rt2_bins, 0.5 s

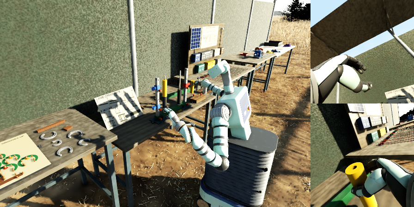R 702 -669 146, 90 14 -42, 16 -99 0, 35, tips 12 13 104, 20 59 105, 6 61 105. L 351 509 355, 90 -39 -22, -33 -24 -91, 33, tips 13 -17 104, 20 -62 105, 6 -62 105. Base. Camera -187 1388 883, 52 -75 -41, -82 -57 -2

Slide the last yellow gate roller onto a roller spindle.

0 128 128 139 128 128 128 193 128 128 128 128 128 128 128 128 128 128 128 128 128 128 128 151 128 128 128 128 128 128 128 128 128 128 128 128
